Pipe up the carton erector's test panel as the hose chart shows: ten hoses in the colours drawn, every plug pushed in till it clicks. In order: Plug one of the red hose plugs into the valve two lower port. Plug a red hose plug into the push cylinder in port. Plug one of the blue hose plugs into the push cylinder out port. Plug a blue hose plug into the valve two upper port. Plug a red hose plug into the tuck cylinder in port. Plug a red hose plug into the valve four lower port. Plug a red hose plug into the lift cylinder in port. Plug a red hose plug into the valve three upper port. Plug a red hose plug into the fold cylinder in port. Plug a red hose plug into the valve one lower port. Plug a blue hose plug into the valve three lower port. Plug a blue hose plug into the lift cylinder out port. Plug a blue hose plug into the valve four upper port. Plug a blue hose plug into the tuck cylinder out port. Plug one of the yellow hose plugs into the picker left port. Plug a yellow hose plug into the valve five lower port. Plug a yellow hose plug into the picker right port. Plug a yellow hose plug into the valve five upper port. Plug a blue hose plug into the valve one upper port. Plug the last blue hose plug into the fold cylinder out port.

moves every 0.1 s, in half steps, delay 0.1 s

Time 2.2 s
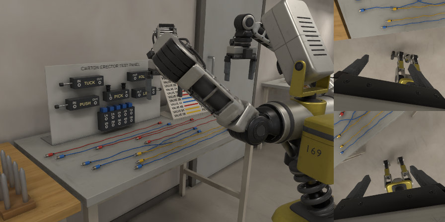C516 R574546522500600500589500545110e635524541 L501558485500600500589500545110e507519415

hold
B502500504
B508500515
B515500529
B523501542
L498502500 B529502554
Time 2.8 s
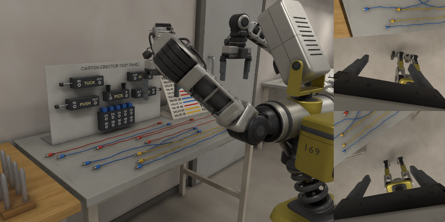C516 R568546523500600500586500550110e630524545 L497558482500600500586500550110e507519413

R496500500 L498502498 B533502563
B536502568
B537502571
B537502571
B535502567
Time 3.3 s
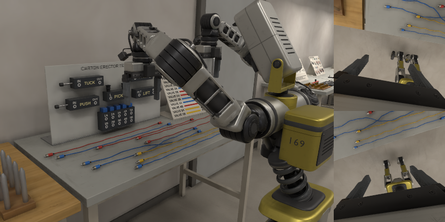C516 R539546525500600500571500571110e596524560 L481558466500600500571500571110e509519402

B532502561
B527502552
B521501540
R502500500 B514501527
L502498502 B507500513
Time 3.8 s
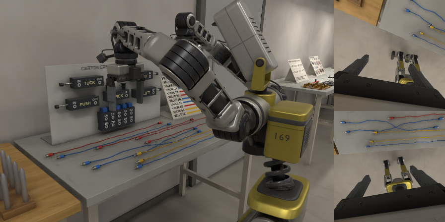C516 R517546520500600500555499583110e563524567 L472558451500600500555500583110e512519394

B507500499
B517500487
B533499477
R495504506 L493504505 B546498470
B554498465
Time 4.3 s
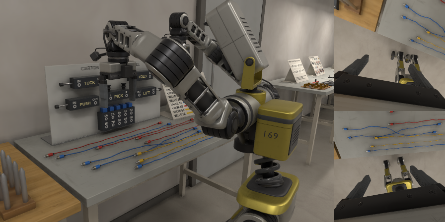C516 R510546529500600501558500581110e557524572 L463558462499600500558500581110e503519400

B555499463
R500498500 B551499465
B543499471
B530499480
B514499490
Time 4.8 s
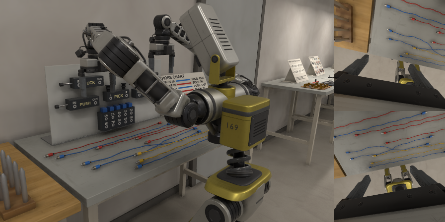C516 R495546556500600500568500573110e547524593 L439558495500600500568500573110e471519429

hold
hold
R500500498 L500498498
hold
hold
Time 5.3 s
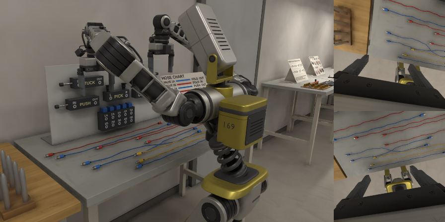C516 R495546557500600500569500573110e546524595 L438558497500600500569500573110e468519433

hold
R500498500 L500498500
R500488500e500488500 L500488500e500488500
R500470500e500470500 L500470500e500470500
R500456500e500458498 L500456500e500458500
R500450500e500454496 L500450500e502454502
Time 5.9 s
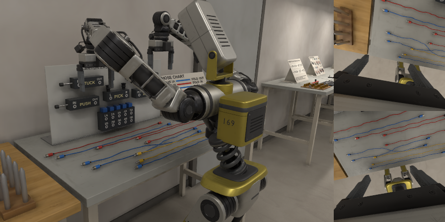C516 R495542557500600500569500573110e546521595 L438553497500600500569500573110e468516433

R500452500e500456496 L500452500e502456502
R500458500e500460500 L500460500e500460500
R500466500e500464504 L500466500e498462498
R500480500e499472506 L500478500e496470498
hold
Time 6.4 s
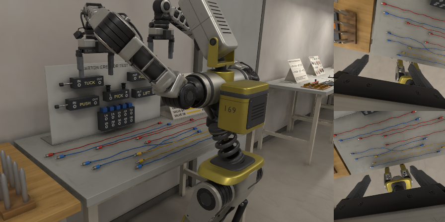C516 R495530557500600500569500573110e546509595 L438541497500600500569500572110e468504434

R500500500
hold
hold
hold
hold
L496500500500500502500
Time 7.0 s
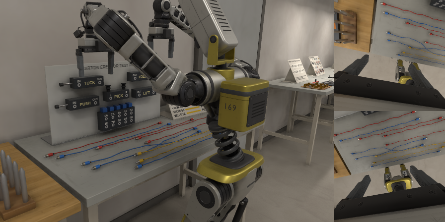C516 R495530557500600500569500572110e546508595 L438541497500600500569500572110e468502433

L492502499502500504500
L488502497501500506500
L482502494503500508500
L478504494503500512500
L472504493505500514500
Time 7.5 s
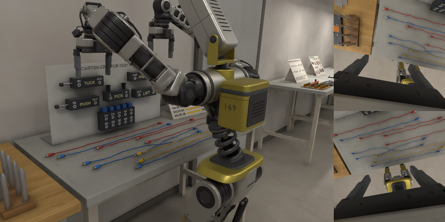C516 R495530557500600500569500573110e546508595 L435542496494600502569503573110e468503432

L466502493505500516500
L463502493506500521500
L459502492506500525500
L455500492508502527500e494530477
L451496492507502529500e492534477
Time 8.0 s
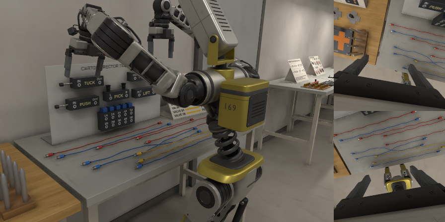C516 R495530557500600500569500573110e546508595 L425543494475596507567513573110e468507428

L448492493507502531500
L446488495509504535500
L446484497511506537500
L446480499511506539500
L445472503508506541500
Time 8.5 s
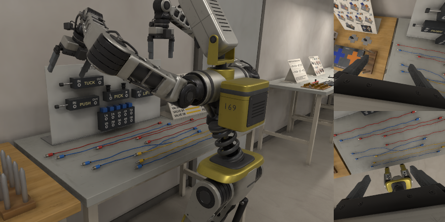C516 R495530557500600500569500573110e546508595 L410539493446582517564527572110e466517421

L447464507508508545500
L451458510510510549500
L457448512507512551500
L462440517505514555500
L468432523501516558500
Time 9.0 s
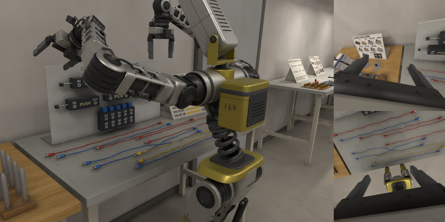C516 R495530557500600500569500573110e546508595 L397527495418549528553549569110e464528417

L476426526496518562500
L487420529492518566500
L499420532484518569500
L511422537475518574500e490532503
L524428544469518578500e489532505
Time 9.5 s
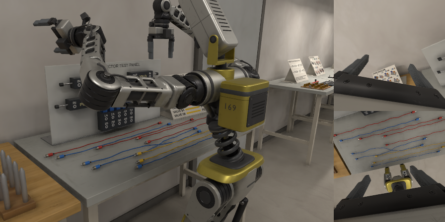C516 R495530557500600500569500573110e546508595 L393506503409497542523580555110e461539417

L538438552463518581500e489528505
L551452557456516582500e491524505
L563468562452514586500e489520505
L572492567448512588500e491518505
L578512569446510587500e491520507
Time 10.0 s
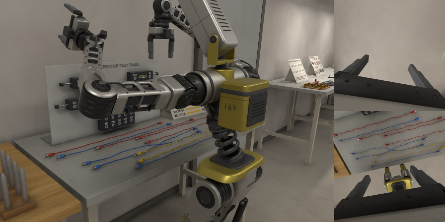C516 R495530557500600500569500572110e546508595 L406493519438457566458589519110e459545419

L580534570444510587500e491518507
L580556568444510587500e493518507
L577578563442510587500
L569598558442510587500
L560612550442510585500
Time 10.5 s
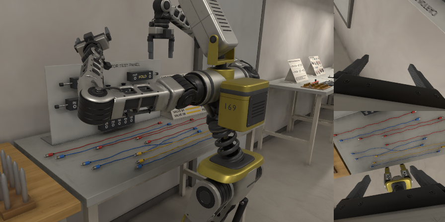C516 R495530557500600500569500573110e546508595 L428508537480467592405528490110e457550420

L549624537442512583500
L536632525442512581500
L521638512443512579500
L506636501441514577500
L493634487441514573500
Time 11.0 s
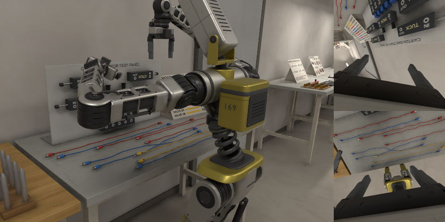C516 R495530557500600500569500573110e546508595 L438544545499516599414449507110e455553422

L482626476444514569500
L473618467444512565500
L463606461444512561500
L458592454445512555500
L454578450447510551500
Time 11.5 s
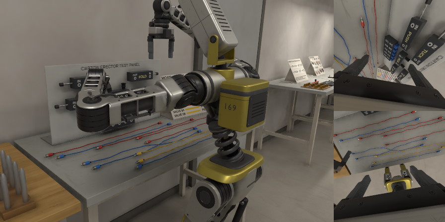C516 R495530557500600500569500573110e546508595 L431577537486561578462424553110e454557424

L451566447447508549500
L451552447450508546500
L453540448454506540500
L455530448457504536500
L458520450459502534500
